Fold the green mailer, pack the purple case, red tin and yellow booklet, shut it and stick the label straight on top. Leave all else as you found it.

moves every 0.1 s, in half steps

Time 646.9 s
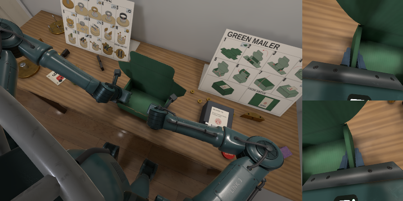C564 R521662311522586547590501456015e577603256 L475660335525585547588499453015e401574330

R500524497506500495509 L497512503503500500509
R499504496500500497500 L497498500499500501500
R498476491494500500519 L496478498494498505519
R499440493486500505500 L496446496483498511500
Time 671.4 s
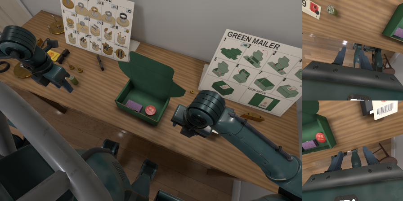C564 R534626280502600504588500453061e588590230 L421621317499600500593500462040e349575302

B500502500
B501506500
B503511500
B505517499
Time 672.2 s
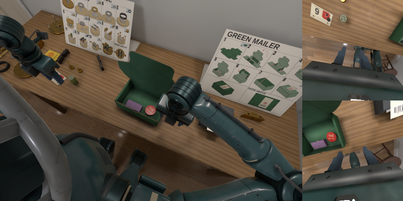C564 R523626288502600504588500453061e577589239 L410621326499600500592501462040e338575311

B510534498
B510535499
B510535499
B510533499
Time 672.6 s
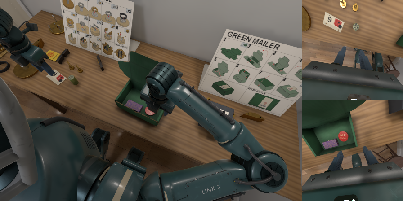C564 R509626299502600503588500452061e564589249 L397621338500600500592500461040e325575322

B509530499
B508527499
B507523499
B505518499
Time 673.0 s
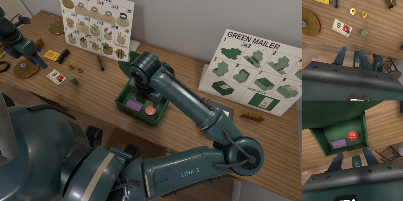C564 R500626307502600503588499452061e555589256 L388621346500600500592500461040e316575330

B504513499
B502507499
hold
hold
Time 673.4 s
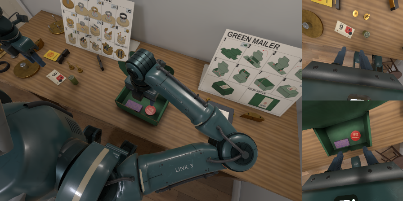C564 R498626308502600503588499452061e552589258 L386621348500600500592500461040e313575333

L483502532504500499540
L465506568506500497540
L457518580506500497540
L460526578509500498540
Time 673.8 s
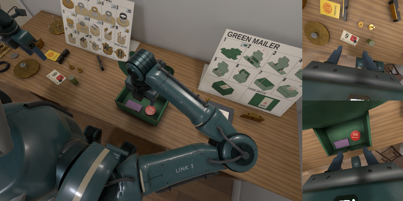C564 R498626308502600504588500452061e552589258 L379623361502600504592500461067e310580331

L459532579509502498540
L459534579509502498533
L460536578509500498500
L462538576509500498500
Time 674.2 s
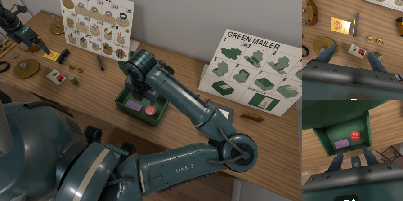C564 R498626308502600504588500452061e552589258 L371630376504600509592500460098e308586330

L462540576509500498500
L460542575509500498500
L463548569509502498500
L469550561509502498500
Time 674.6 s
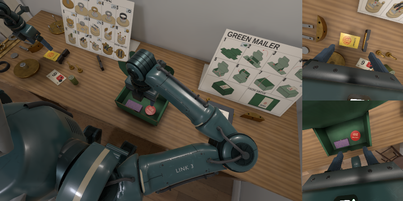C564 R498626308502600504588500452061e552589258 L362641394506599515591500460104e308588330

L483534538
L495512513
hold
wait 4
L503498500
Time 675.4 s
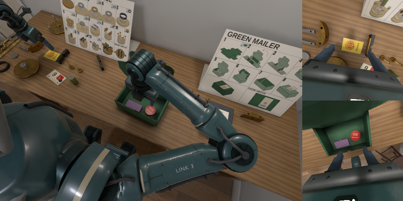C564 R498626308502600504588500452061e552589258 L361644397507598516591500460104e308589331

hold
hold
hold
L501528499500500500496
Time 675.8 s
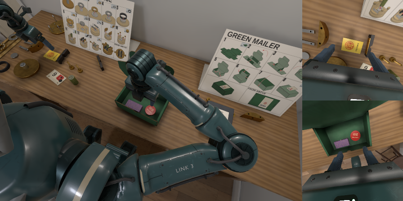C564 R498626308502600504588500452061e552589258 L361644397507598517591500460104e309589331

L504556496
L503566497
L501562499
L499558499500498500500
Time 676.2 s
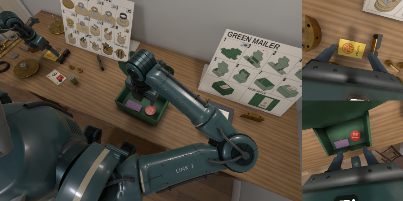C564 R498626308502600504588500452061e552589258 L362658397507598516592500460100e309591332

L497558497
L501530501500500500500
L500508500
hold
hold
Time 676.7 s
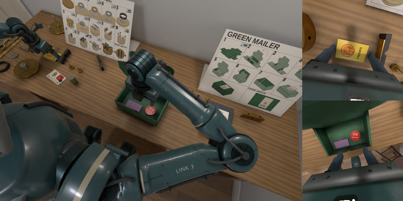C564 R498626308502600504588500452061e552589258 L362663397507598516592500460100e310592333

L500502500
L500498500500500500495
hold
L500496500501500501495
L500496500501500501495
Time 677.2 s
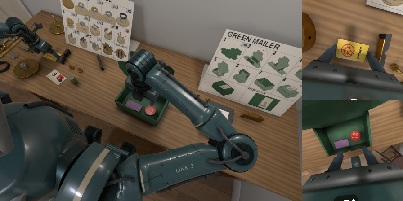C564 R498626308502600503588500452061e552590258 L362663397507598516592500460092e309592333

L500498503500500500495
L499500501500500500495
L500500500500500500495
hold
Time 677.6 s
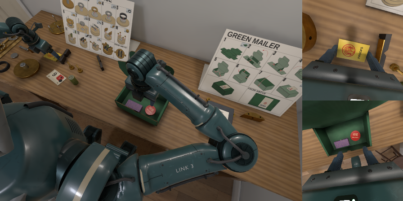C564 R498626308502600504588500452061e552589258 L362662397507598516592500460088e310592333

L500498500
L500492500
L500480500
L500454500
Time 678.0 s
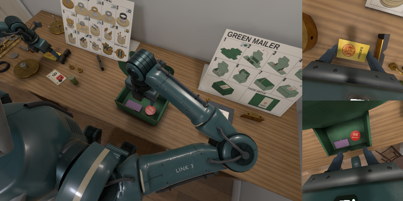C564 R498626308502600504588500452061e552589258 L362661397507598516592500460088e309592333

L500428500
L500416500
L500420500
L501452501
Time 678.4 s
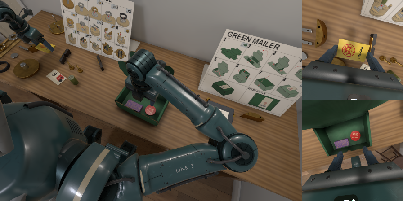C564 R498626308502600504588500452061e552589258 L362646397507598516592500460088e308590331

L501484501
hold
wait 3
L500502500
hold
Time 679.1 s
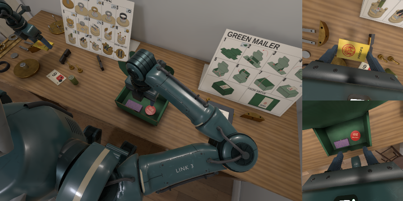C564 R498626308502600504588500452061e552589258 L362642397507598516592500460088e309589332

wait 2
B499499499
B496494498
B491488496
B486481494
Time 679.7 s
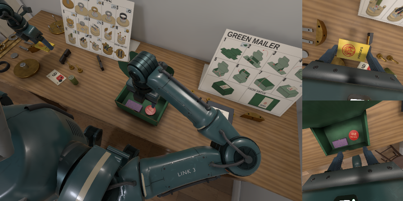C564 R500626305502600503587499451061e553589255 L364642395507599516591500459088e311589330

B482475492
B479471491
B477468490
L500500500 B476466490
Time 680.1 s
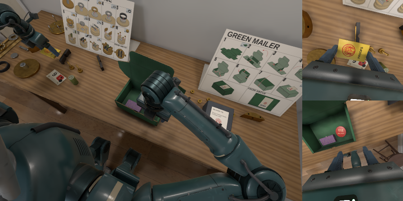C564 R509626290503600503586500449061e561589238 L376642383507599516590500457088e321589319

B477467490
B478468490
B480472491
B482475492
